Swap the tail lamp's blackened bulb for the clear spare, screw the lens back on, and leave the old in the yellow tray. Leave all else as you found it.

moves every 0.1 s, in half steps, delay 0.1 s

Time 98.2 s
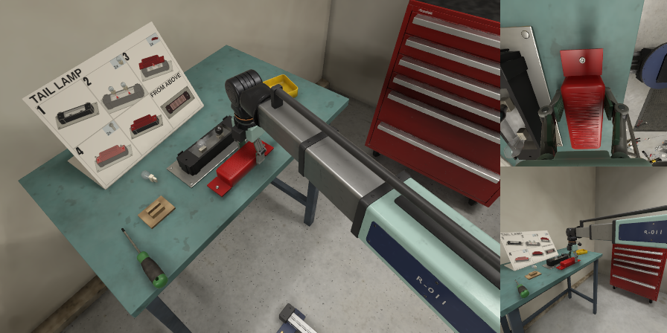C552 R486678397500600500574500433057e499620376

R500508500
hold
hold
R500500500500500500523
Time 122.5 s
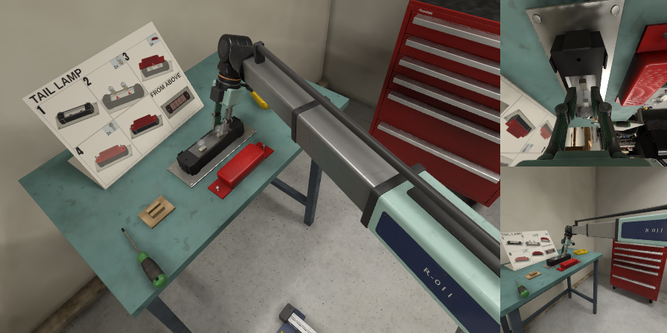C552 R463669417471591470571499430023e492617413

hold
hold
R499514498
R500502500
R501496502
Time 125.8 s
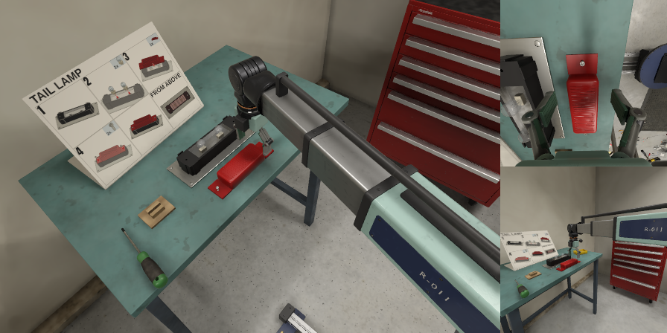C552 R488670400500600500574500433084e501613378

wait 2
R495520496
R492538491
R487554487
R487554487
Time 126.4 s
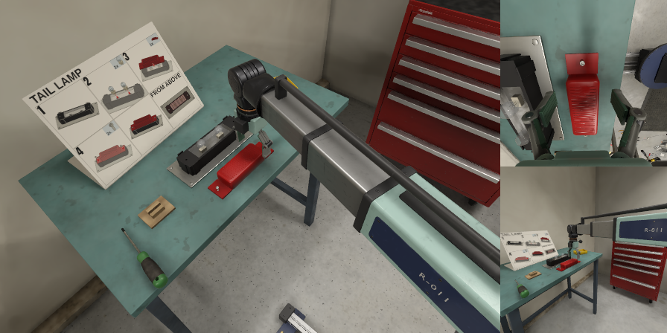C552 R487674399500600500574500433084e500617377

R492540491
hold
hold
R500500500500500500462
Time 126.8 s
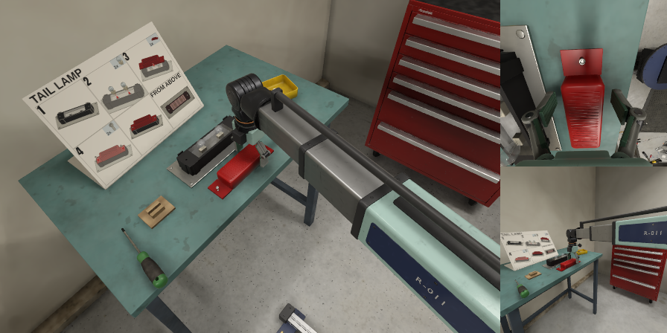C552 R486680397500600500574500433084e499621376

hold
hold
hold
hold
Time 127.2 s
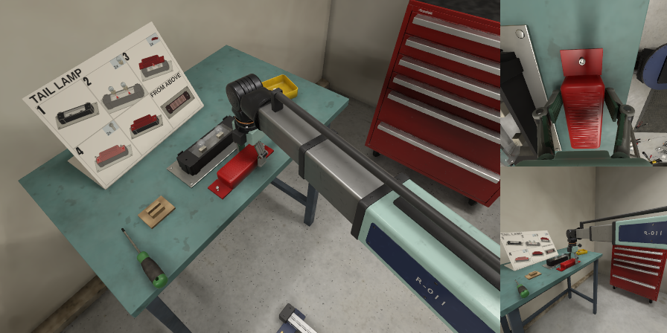C552 R486680397500600500574500433057e499621376

hold
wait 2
R500488500
R498474501
R495452503
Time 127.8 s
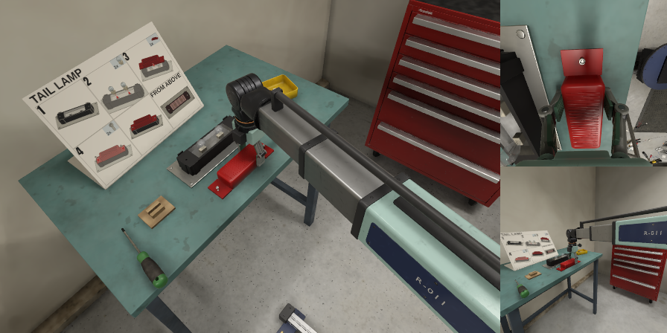C552 R486678397500600500574500433057e499620376

R486436512
R466422532
R443418552
R424428570
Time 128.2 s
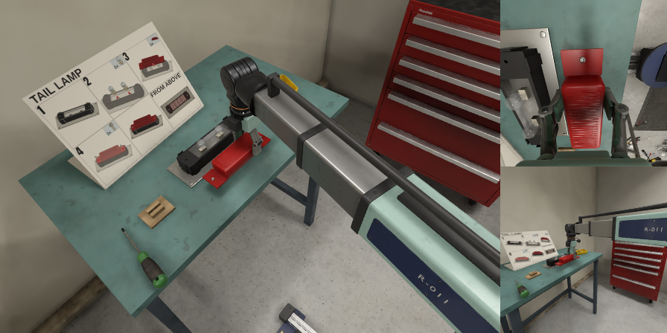C552 R481666402500600500574500433057e495609381

R415446578
R418474576
R429498566
R452522546
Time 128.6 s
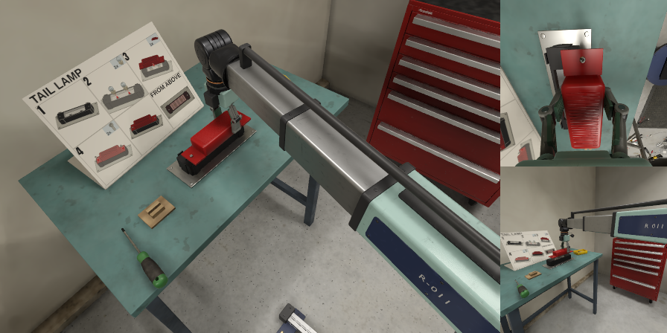C552 R467660415500600500574500433057e481604394

R475534524
R491530508
hold
hold
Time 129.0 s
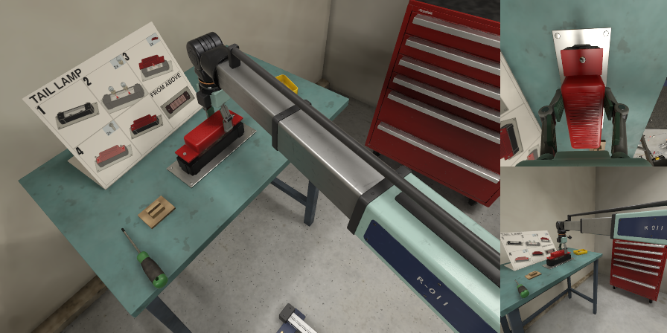C552 R464665418500600500574500433057e478608397

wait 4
R500500500
R500502500
hold
R498502501
hold
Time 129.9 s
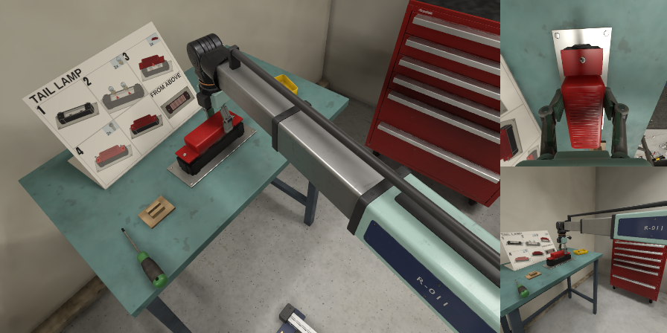C552 R464665418500600500574500433057e478608397

hold
hold
hold
R502504499
R502508499
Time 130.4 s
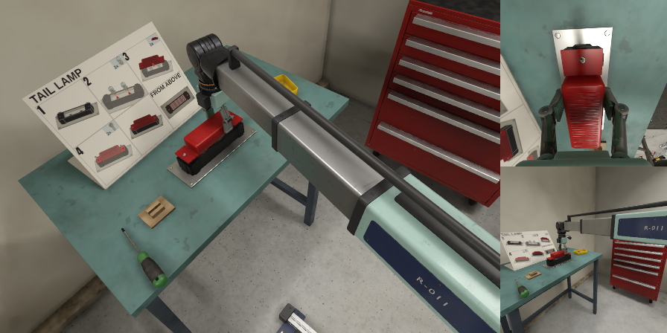C552 R464665418500600500574500433057e478609397

R500510500
R500508500
R500506500
hold
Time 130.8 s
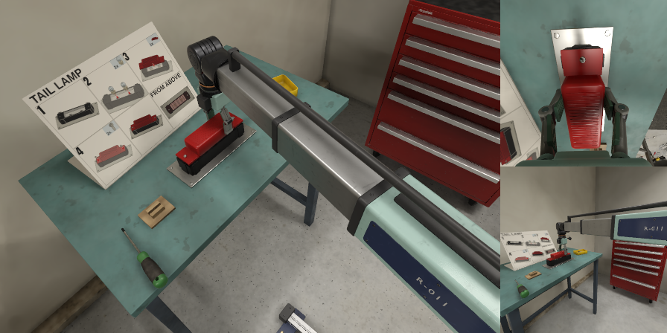C552 R464667418500600500574500433057e478610397

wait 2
R499500498
hold
R499502498
hold
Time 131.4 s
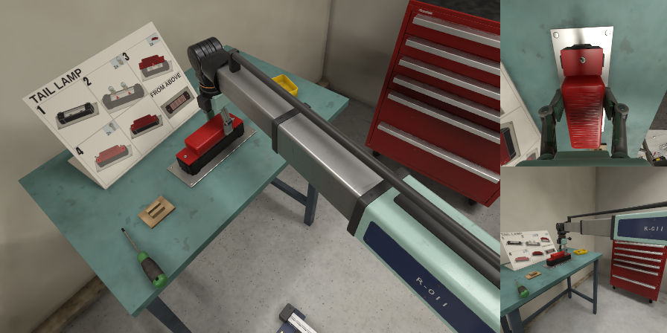C552 R464667417500600500574500433057e478610397

R500506500
R500510500
hold
hold
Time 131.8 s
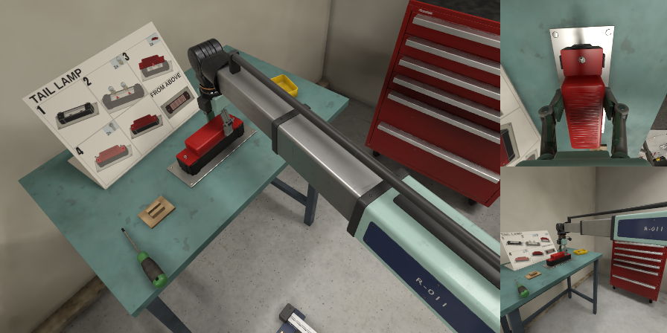C552 R464668418500600500574500433057e478611397

hold
R500502500500500500523
hold
hold
hold
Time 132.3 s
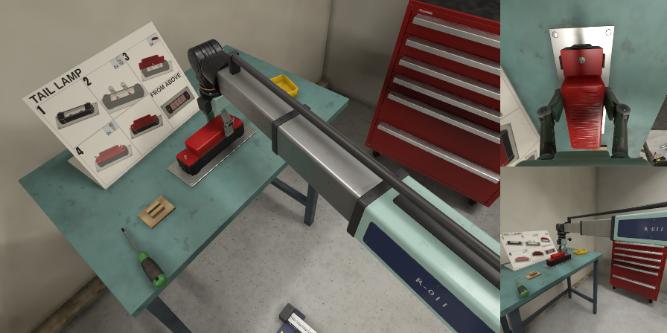C552 R464669418500600500574500433078e478612397

hold
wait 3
R500474500
R498450494501498502500
R490442471510488508500
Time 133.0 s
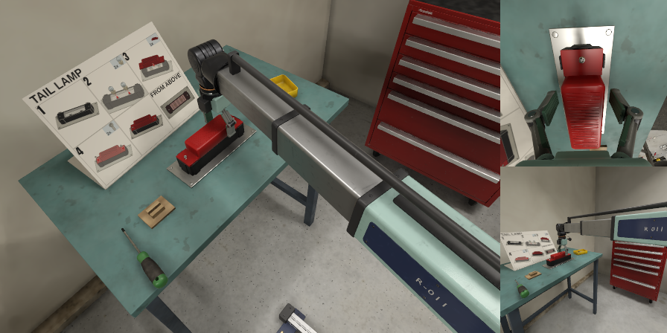C552 R464667418500600500574500433080e478609397

R479454439520476516496
R470472407530464521500
R464484387538456525494
R458488379544452526500
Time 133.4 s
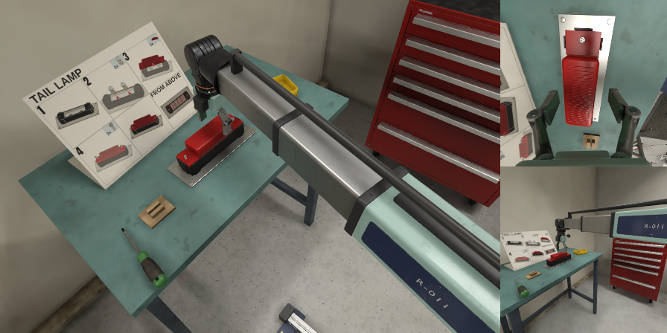C552 R460659407490599512583515446075e481604376

R458490375547452524500
R458492375550454522500
R458496375553456518496
R458500375556456516500
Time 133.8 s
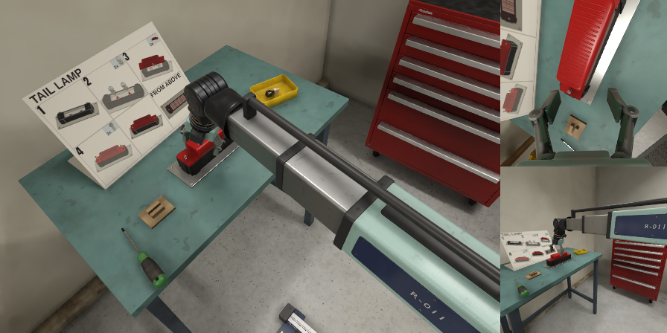C552 R453658385471590533590537478072e487608345

R456506376558458515500
R459510376560460511500
R460516378562464510496
R461522380562468507500
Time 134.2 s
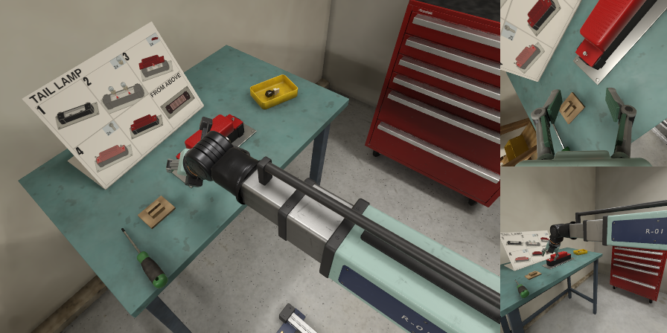C552 R445659364454572552588545515068e491618316

R461526384561470505500
R464526395557474503500
R467526407550478503500
R471526416546482501496
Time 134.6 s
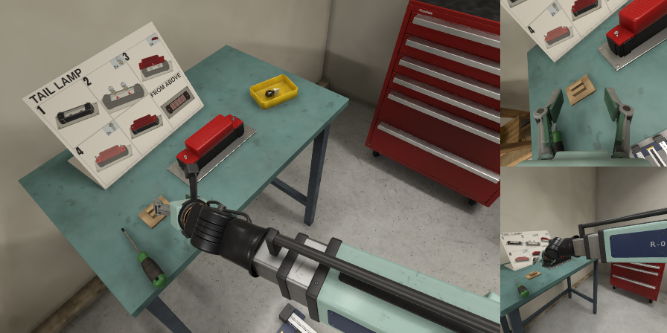C552 R439663345443549566582536544066e493632294

R473528420545486499500
R473526420545488499500
R473526420548488500500
R471528409555490500500
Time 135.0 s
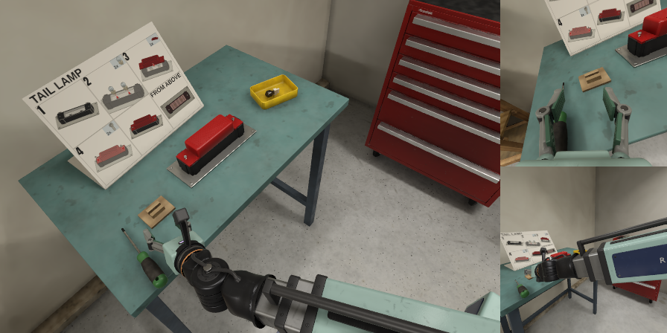C552 R434668331437531571578522559062e492644280

R466532398561490498500
R470524415549492501497
R481514450529496500500
R494504484
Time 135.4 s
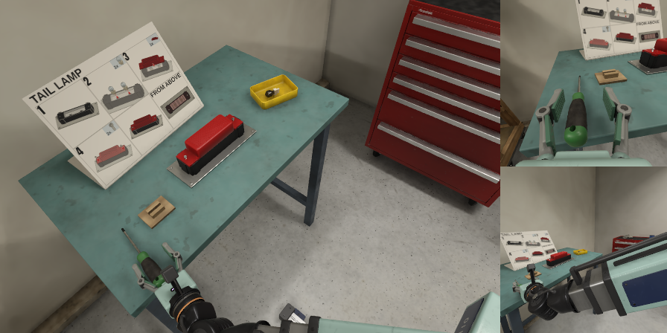C552 R429673315434508574575502567059e489658267

hold
hold
hold
hold
R500516500
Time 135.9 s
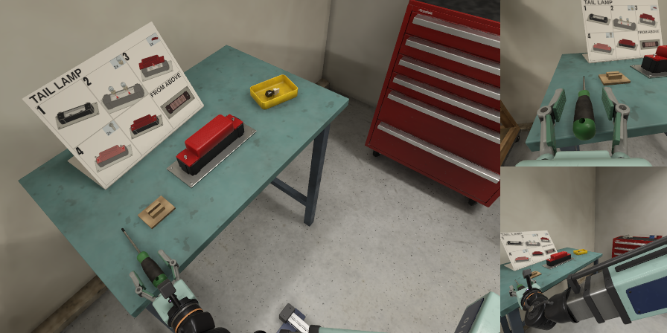C552 R429673314434507575575500567059e489658267

R500532500
R500546500
R500546500
R500532500
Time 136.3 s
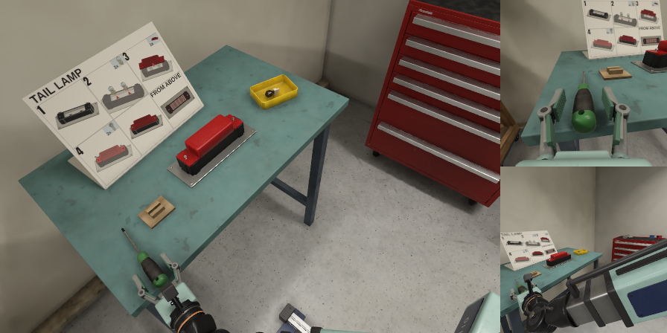C552 R429679314434507574575500567059e488664267

hold
R500506500
R500502500498500501460
R500500500498500501460
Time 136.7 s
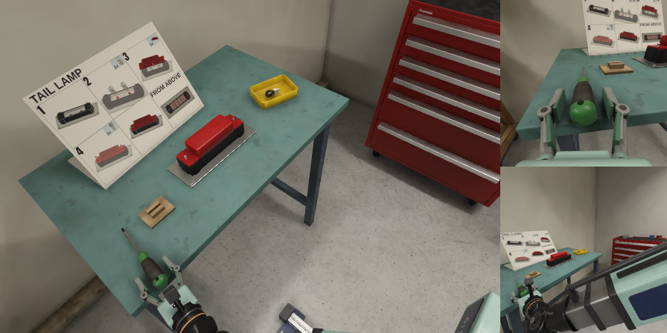C552 R429681314434507574575500567059e488665267

R500500500500500500460
R500500500500500500460
hold
hold
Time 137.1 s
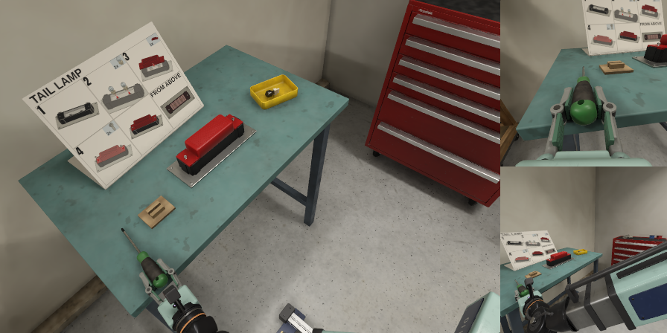C552 R429681314434507574575500567033e488665267

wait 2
R498474501
R500450507498500497500
R504428528488500489500
R510424551476500482500
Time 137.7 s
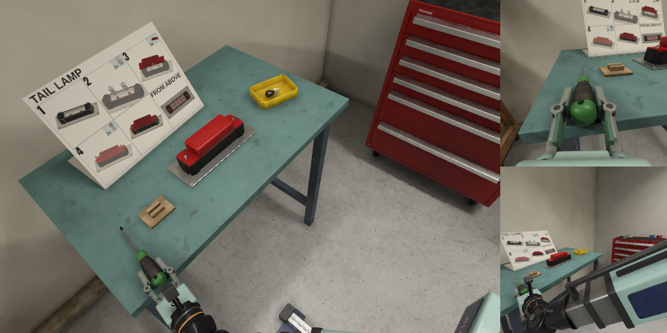C552 R429677315434508574575500566033e489658268

R511428564470500479500
R510436565470500479500
R509442561470502479500
R509446561471502478500
